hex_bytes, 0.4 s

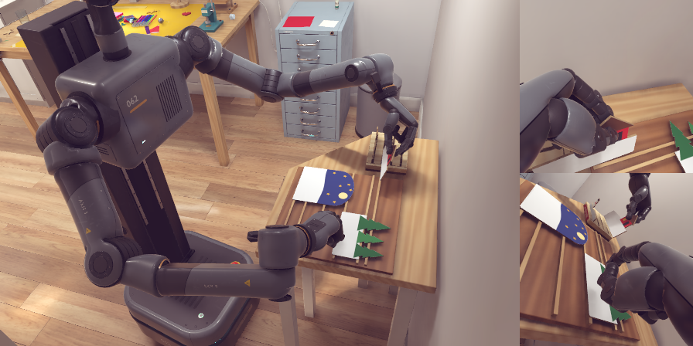R 75 746 593, 29 94 15, 60 -30 74, 0, tips 35 77 94, 30 110 120, 6 40 65, -13 37 59. L 272 682 830, -37 74 -56, -92 -21 33, 0, tips 17 -40 123, 24 -55 124, 6 -53 124, -13 -42 56. Base. Camera 805, -7 65 75, 99 11 0

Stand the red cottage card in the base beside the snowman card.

800800800800800800FFF8008008008008008008008008008008008004C28195FE800800800FFC800800800800800800800800800800800800800800800
